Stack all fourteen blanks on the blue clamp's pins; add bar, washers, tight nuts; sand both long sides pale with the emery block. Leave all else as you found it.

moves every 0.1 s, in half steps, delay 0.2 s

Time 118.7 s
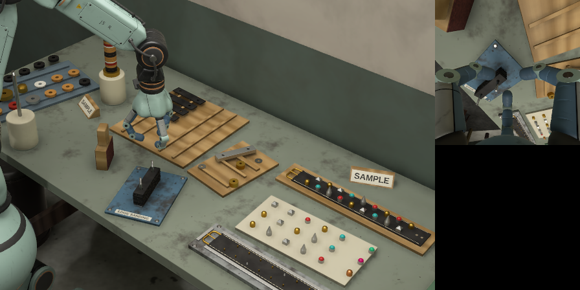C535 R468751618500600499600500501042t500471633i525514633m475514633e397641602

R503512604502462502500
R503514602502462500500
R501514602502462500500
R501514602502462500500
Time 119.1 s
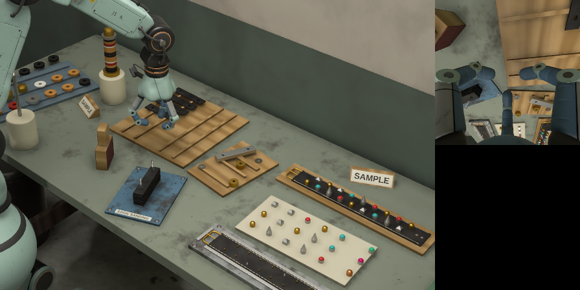C535 R468754640500600499595501530042t500471633i525514633m475514633e402644608

R502516600502462500500
R504520599502462500500
R503526595502462500500
R503532585502462500500
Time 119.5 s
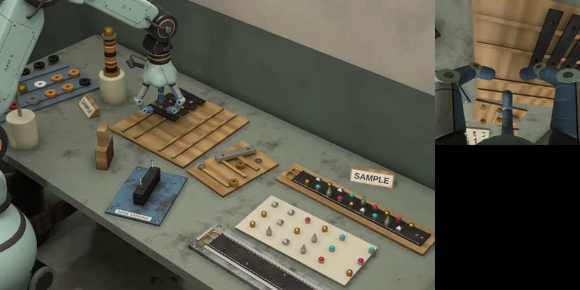C535 R469757662500600499583500556042t500471633i525514633m475514633e408650617

R502540569502466500500
R502540549502474500500
R499526527
R500510508500496500500
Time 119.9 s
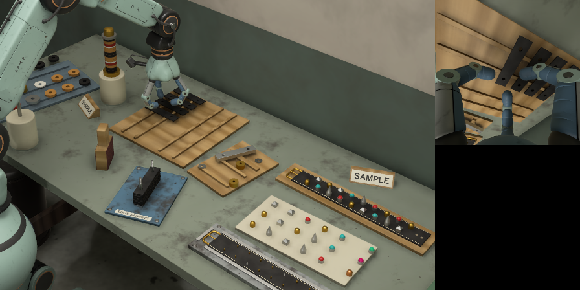C535 R469764679500600499566500576042t500471633i525514633m475514633e413658628

hold
hold
R500512498
R500522498
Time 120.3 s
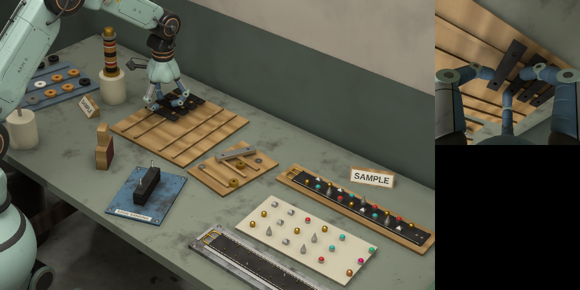C535 R469767682500600499562500578042t500471633i525514633m475514633e415661631

R500524498
R500518500
R500512500
R498510498
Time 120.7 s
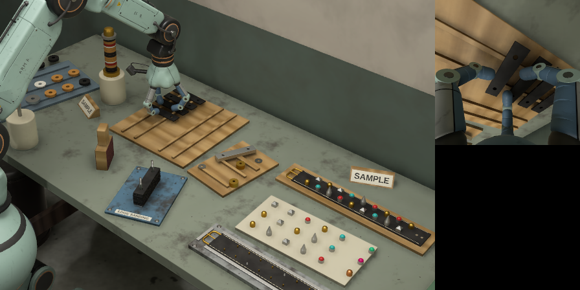C535 R469771681500600499562500578042t500471633i525514633m475514633e416662631

R495506495
R492502491t500507500i495497500m505497500
R497502496i491495500m509495500
R503506504i494497500m504498500
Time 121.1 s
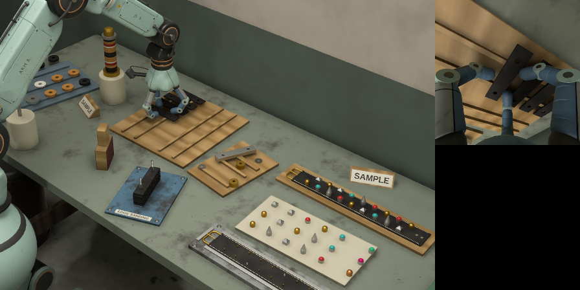C535 R468772681500600499562500578042t500471633i525514633m475514633e416662632

Rt500499500i501500500m505497500
Rt500500499i499499499m501498499
Rt500502498i497497498m504497497
Ri495497497m504497497
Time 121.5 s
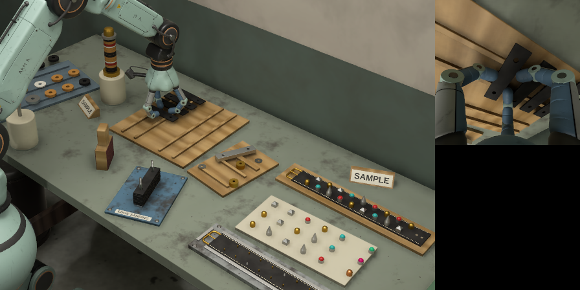C535 R468773681501600499562500578032t500475633i520512632m481512633e416662632

R500502500t500504499i495497498
R500496500i497497499
R500484500m501497499
R501458496
R501436487502504500500t500505497i499496499m501496499
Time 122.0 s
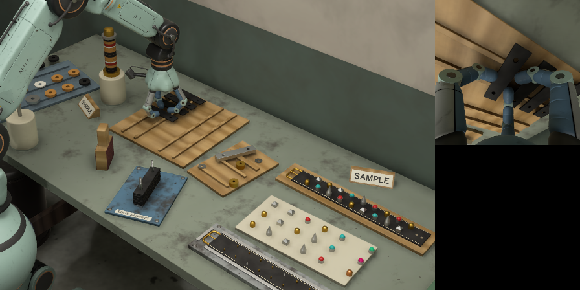C535 R468773681500600499562500578027t500475632i516511631m484511631e416662632

R500432461500516500500t500504498i498497499m503497499
R498444433500528500500
R499464416500534502500
R497480409498536502500
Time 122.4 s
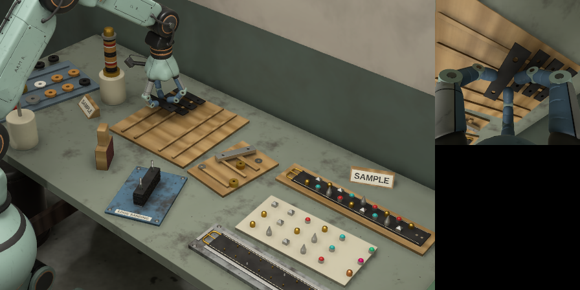C535 R469761677501600500567500575027t500475633i516511631m484511631e412656626

R499488406498536500500
R497490409498536500500
R499490404498538500500
R499488408498536500500
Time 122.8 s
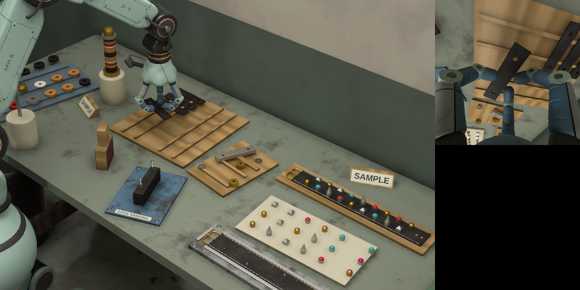C535 R468755658500600500584500555026t500474633i515511631m486511631e407649616

R497488409498536500500
R497490409498536500500
R497492409500536500500
R499494406500538500500
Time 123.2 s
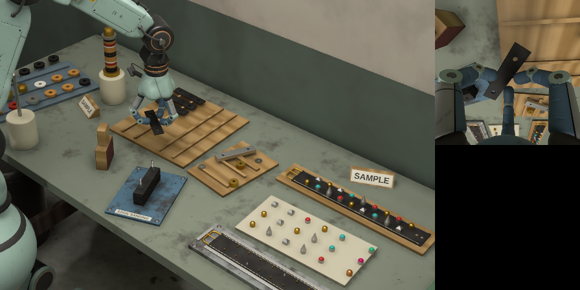C535 R468753637500600500596500529026t500474633i515511631m486511631e402644608

R499496404498538500500
R497498407498536500500
R497500407498536500500
R499502408498536500500
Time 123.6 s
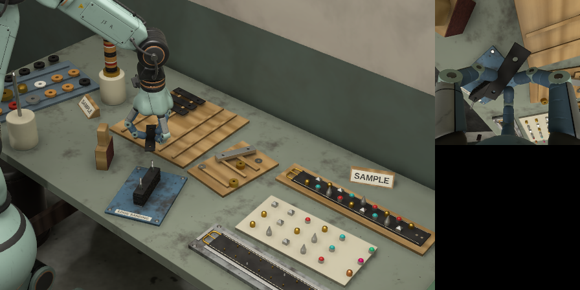C535 R468752617500600501600500501026t500474633i515511631m486511631e397641602

R498504421498532500500
R499506437498526500500
R499504465498514500500
R500502488
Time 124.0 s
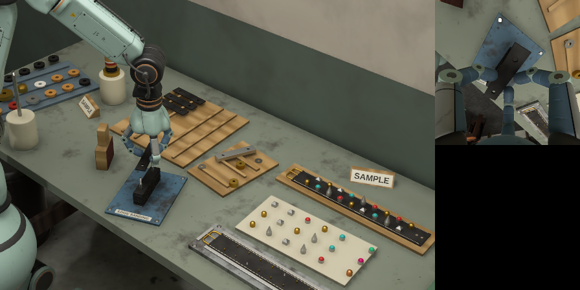C535 R467752598500600501597500475026t500475633i515511631m486511631e397640599

hold
R500498502498500498500
hold
R500500500
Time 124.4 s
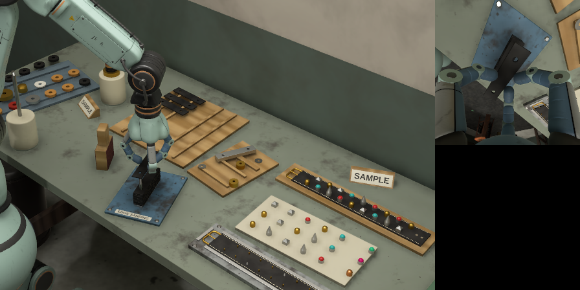C535 R467753593500600500595501469026t500475633i515511631m486511631e397640599

hold
R500508500
R500512500
R500512498
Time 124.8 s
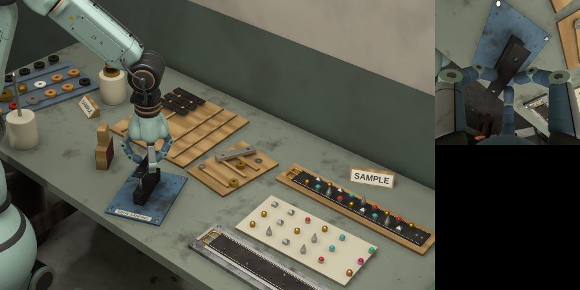C535 R467753593500600500595500469026t500475633i515511631m486511631e397640599

R500510498
R500512500
R500516502
R500524500
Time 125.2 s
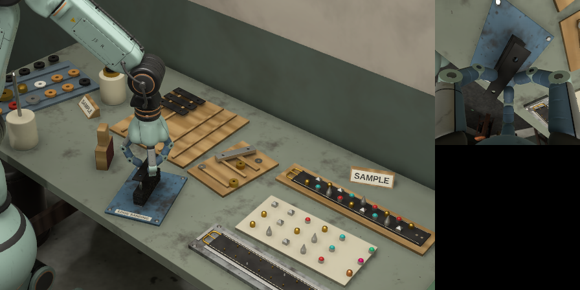C535 R467755593500600500595500469026t500475633i515511631m486511631e398640599

R500532500t500503498i499498499m501498499
R500532500t500501500i500499500m500499500
R500528500t500499500i501501500m499501500
R500514500t500497500i503502500m497502500
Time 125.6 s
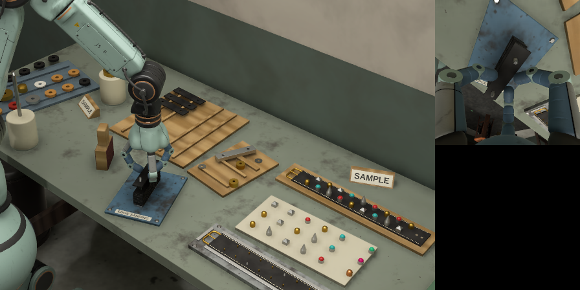C535 R467760593500600499595500469026t500474633i515511631m486511631e402642599

R500504500t500494500i505503500m495503500
Rt500497500i508503501m492503501
Rm493502501
R500494500i505501501m495501501
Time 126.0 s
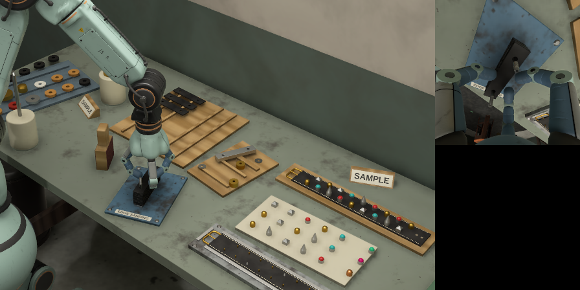C535 R467764593500600499595500469031t500471633i517512631m483512631e404642599

R500466500t500501500m497501501
R501438504500498500500
R503438534500488500500
R506454566500478502500m499500500
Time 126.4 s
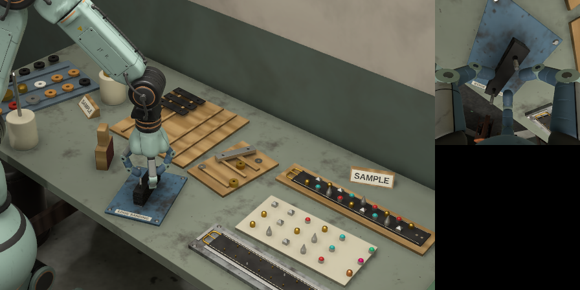C535 R467761593500600499595500469041t500470633i524514632m476514632e402642599

R509476594500470502500
R512494606500464500500
R511506610502462500500
R511510610502464500500
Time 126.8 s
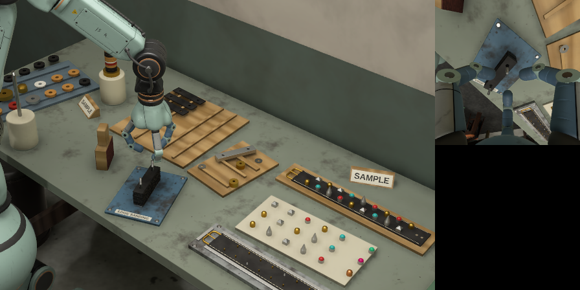C535 R468751605500600499599500483041t500471633i524514632m475515632e397640601

R511512610502464500500
R509512613502462500500
R509514613502462502500
R511514612502462502500
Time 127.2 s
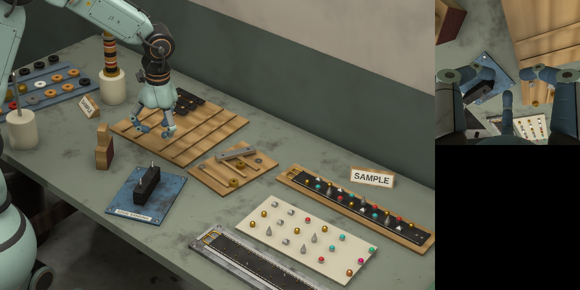C535 R470752629500600499599500511041t500471633i524514632m475514632e401643606

R511514610502462500500
R509514613502462500500
R511516610502464500500
R510520608502462500500
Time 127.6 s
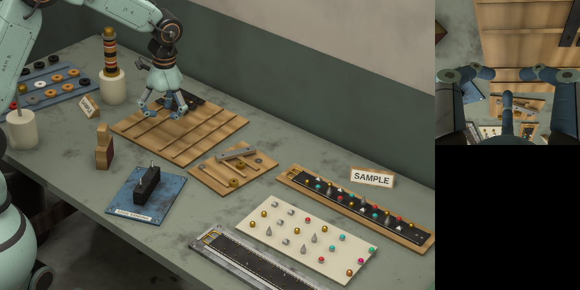C535 R472755657500600499591501542041t500471633i524514632m475514632e410651618

R511526604502462500500
R510534596502464500500
R506542578502468500500
R505542552502474500500
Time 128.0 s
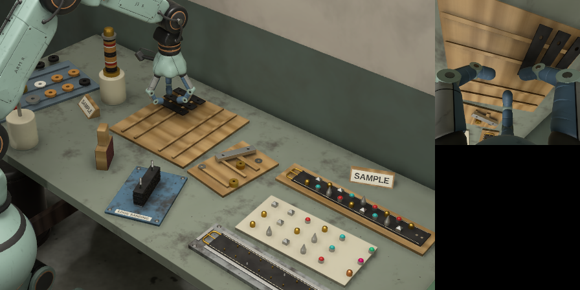C535 R474759677500600499578501563041t500471633i524514632m475514632e415659627

R503526526502486500500
hold
hold
hold
